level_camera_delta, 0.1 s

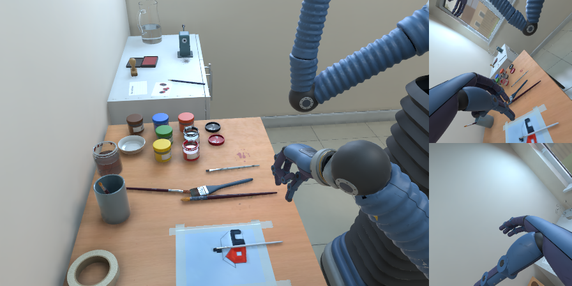R 110 86 1081, -78 -4 -62, -61 -11 78, 116, tips 15 -27 139, 23 111 142, 6 111 142, -11 111 137. L 157 515 538, -25 95 21, 30 28 -91, 24, tips 15 -22 145, 23 -61 142, 6 -61 142, -9 -32 71. Camera 719, 0 59 81, 100 0 0

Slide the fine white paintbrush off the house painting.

R500500500 L496519507485509505500t500500500i500500500m500500500r500499500
